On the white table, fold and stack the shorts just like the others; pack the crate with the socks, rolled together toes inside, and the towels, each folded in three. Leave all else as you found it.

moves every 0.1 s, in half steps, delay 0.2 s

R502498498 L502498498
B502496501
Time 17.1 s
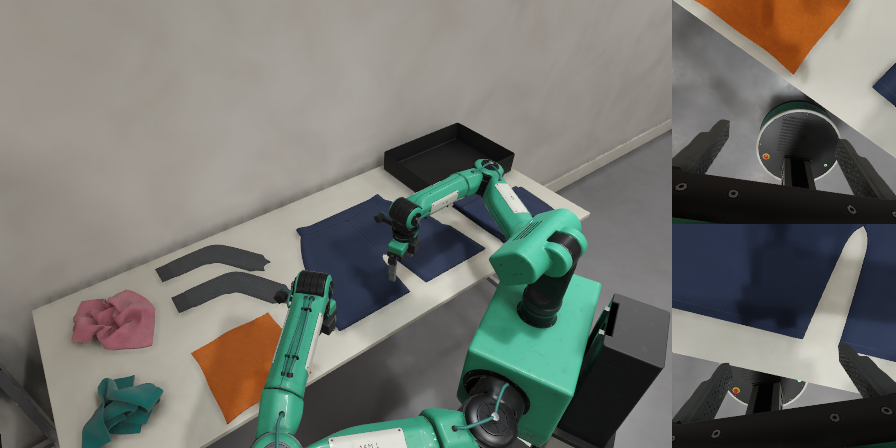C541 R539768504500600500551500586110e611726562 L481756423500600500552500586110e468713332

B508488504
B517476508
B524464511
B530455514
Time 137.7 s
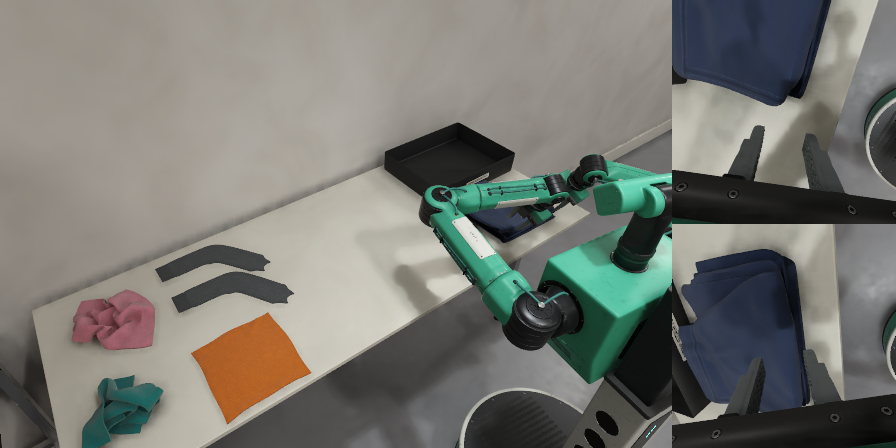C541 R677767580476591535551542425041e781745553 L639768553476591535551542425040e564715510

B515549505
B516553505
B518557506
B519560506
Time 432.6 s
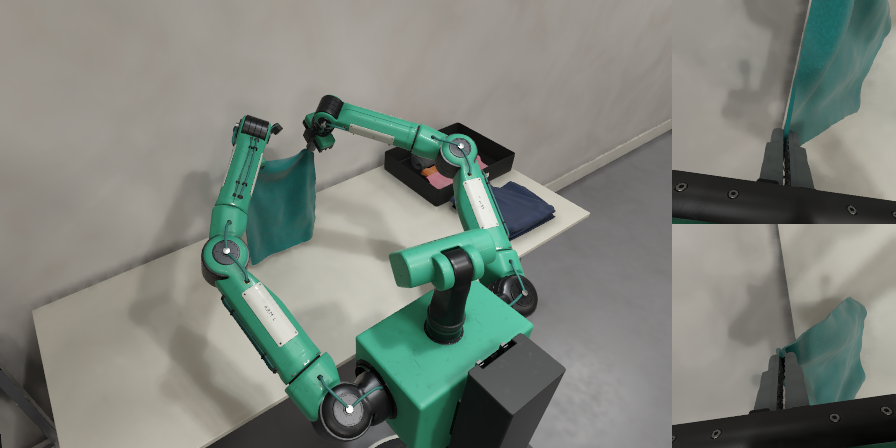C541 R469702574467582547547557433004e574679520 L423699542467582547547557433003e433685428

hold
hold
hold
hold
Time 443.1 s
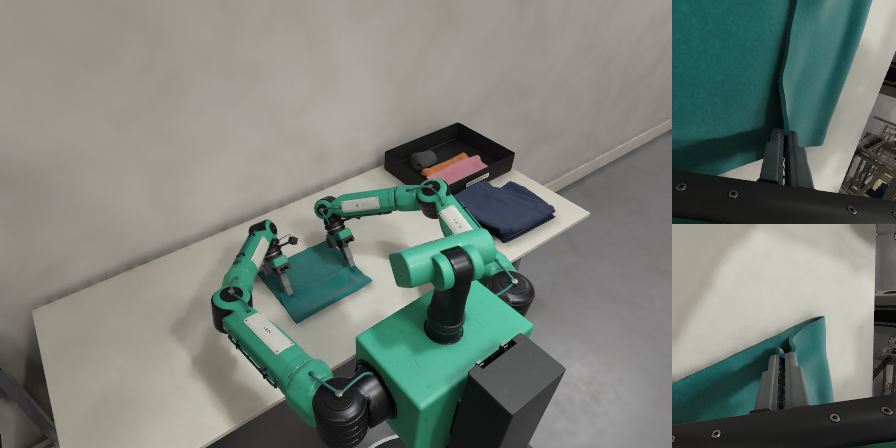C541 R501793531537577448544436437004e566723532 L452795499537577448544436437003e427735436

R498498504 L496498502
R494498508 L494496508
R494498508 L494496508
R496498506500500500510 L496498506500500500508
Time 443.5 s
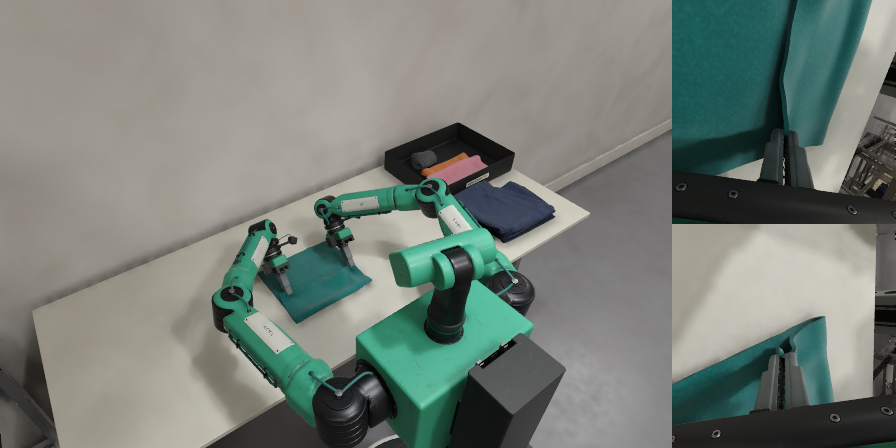C541 R500793532537577447544436437004e565724532 L451795500537577448544436437003e428736437

R500498502500500500507
hold
hold
R500498498500500500506 L500498496500500500506
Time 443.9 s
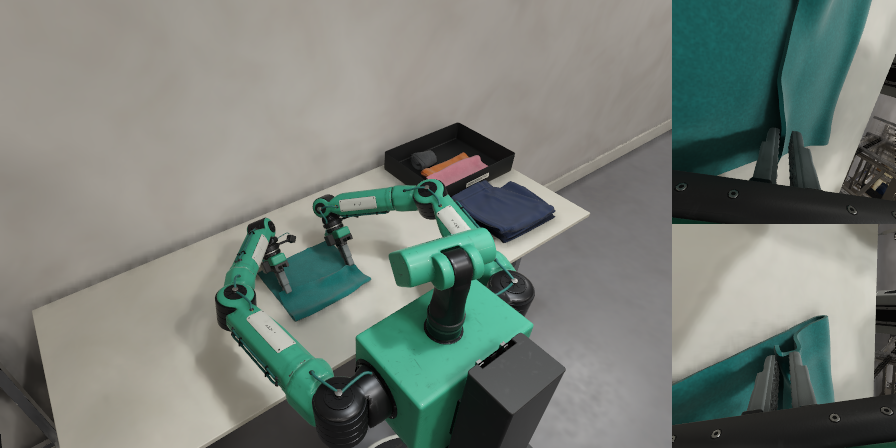C541 R500793533537577447544436437011e564724532 L450795502537577448544436437011e429736438

hold
hold
hold
L502498498
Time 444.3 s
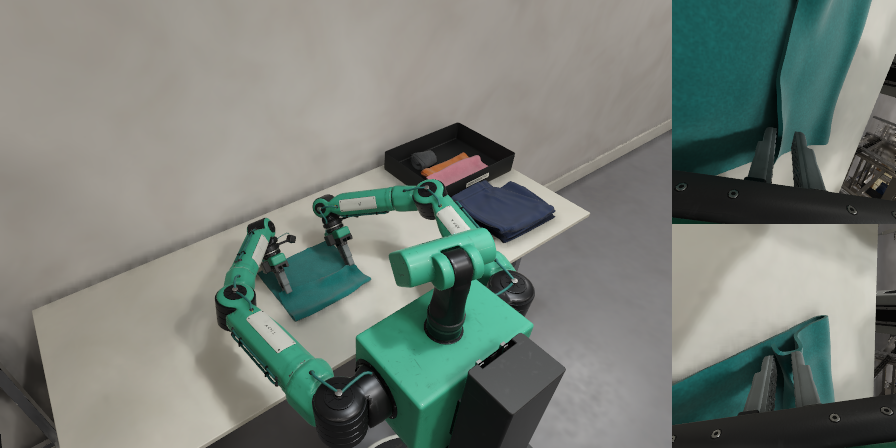C541 R499793533537577447544436437017e564724531 L450795501537577448544436437017e429736438

R500498500506500504500 L500498502506500504500
R496498506512500507504 L496500506511500509503
R493498510513500509500 L491498509513500509500
R489500511513500509500 L489498511513500509500
R489500515513500509500 L489498513513500509500
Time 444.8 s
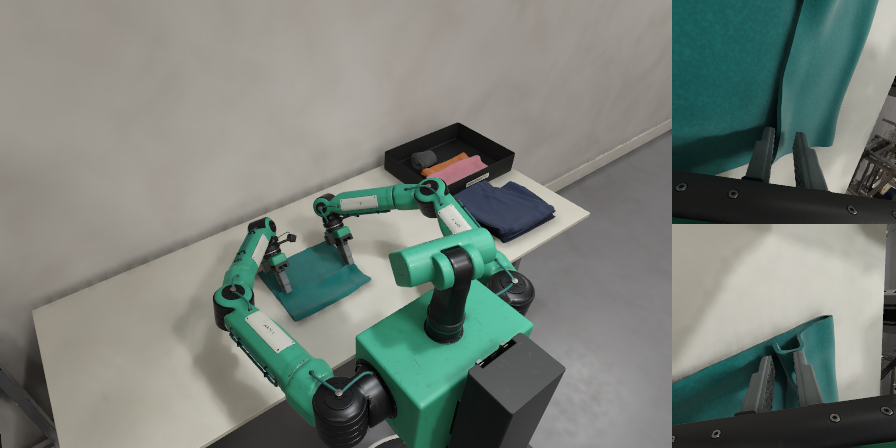C541 R499793534534581452547441434021e566722532 L449795503534581452547442434020e427734437

R489500515513500511500 L489500515513500509503
R489498515513500511500 L489500515513500509500
R489498513513500509503 L489500515513500511500
R489500515513500509500 L487498515513500511500e502486502
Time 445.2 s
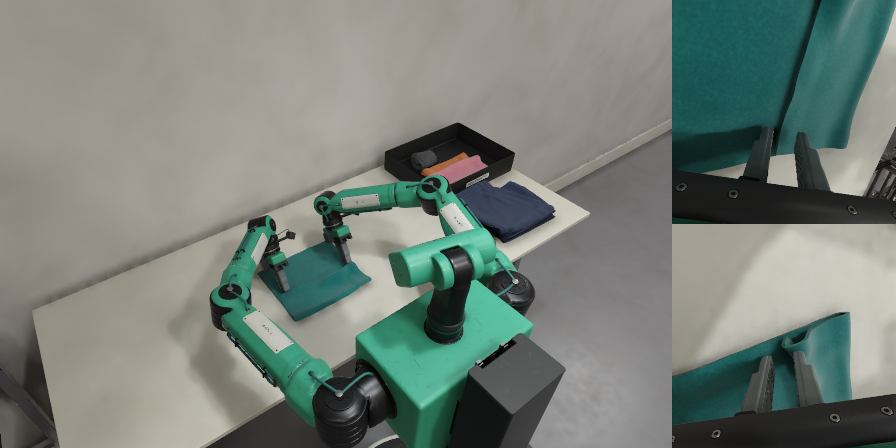C541 R496794538528587460550451429021e567720532 L447795507528587460550451428023e426733436

R489500515513500511503 L487500515513500511500
R489500517515500511500 L487498517515500509500
R487498517515500509500 L487498517515500509503
R485498519513500509500 L485498517515500509500
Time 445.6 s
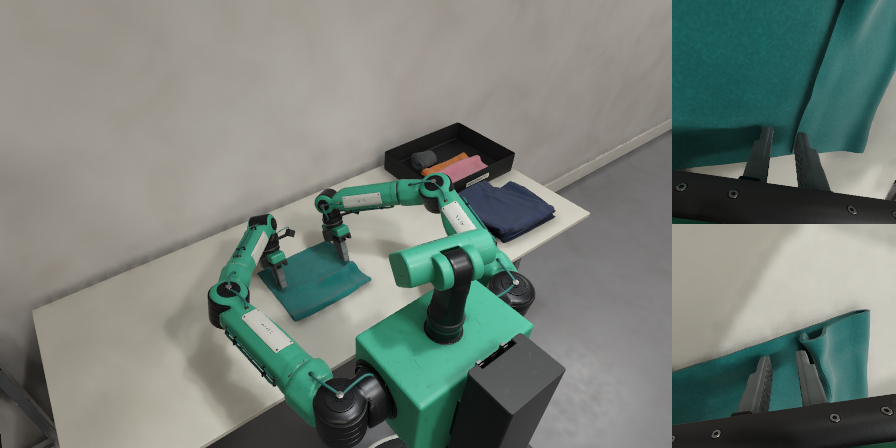C541 R494794541522592468553461425025e568719532 L445795510522592468553461425023e426730435

R485498517513500509500 L487500517513500509500
R491498511 L491498511508500506500
hold
R502500500500500502500
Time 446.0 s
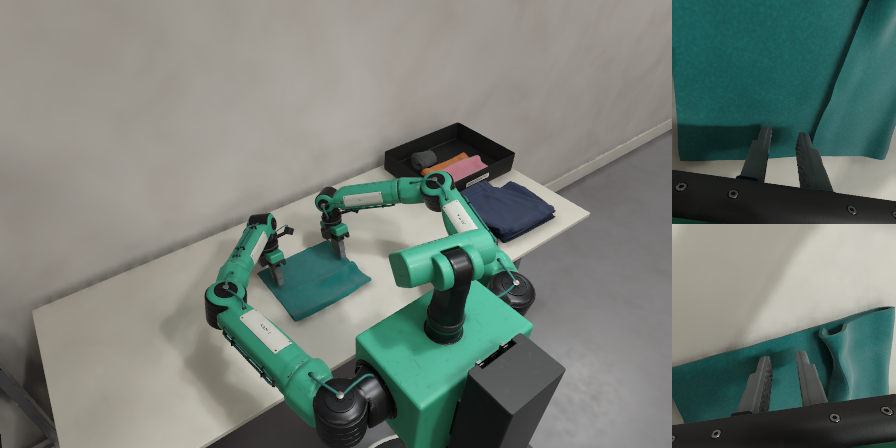C541 R491794545516596477555472421025e569717532 L441795514516596477555472421026e425729434

hold
hold
R500496496
hold
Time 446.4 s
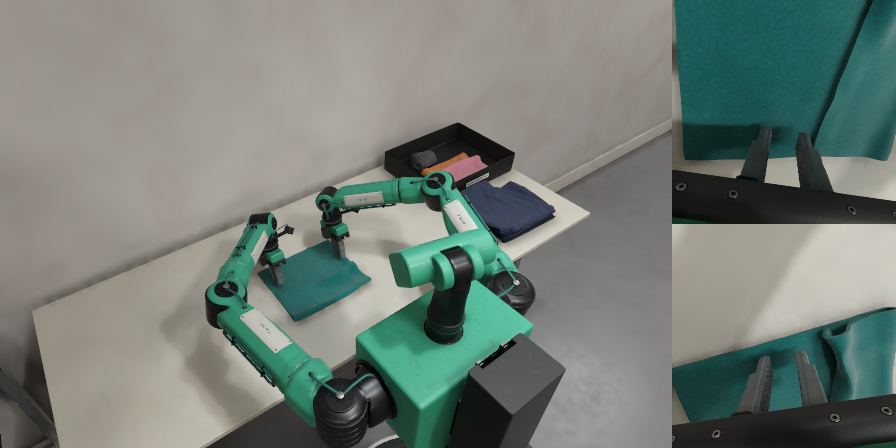C541 R491794546516596477555472421025e569717533 L441795514516596477555472421026e425728434

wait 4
R502500496
hold
hold
hold
